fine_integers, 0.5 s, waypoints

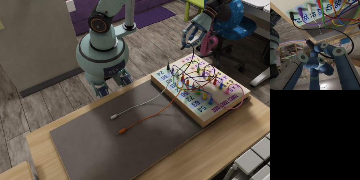R 372 220 215, 1 -74 -67, 64 -51 57, 14, tips 0 28 103, 8 2 144, -8 2 144. Base. Camera 948 -386 780, -61 34 -72, 54 84 -7
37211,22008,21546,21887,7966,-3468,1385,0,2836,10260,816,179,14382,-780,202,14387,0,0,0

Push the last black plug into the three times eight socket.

38301,32604,19906,22978,1677,-618,0,0,2809,10168,-488,103,13692,518,110,13694,12,32,0
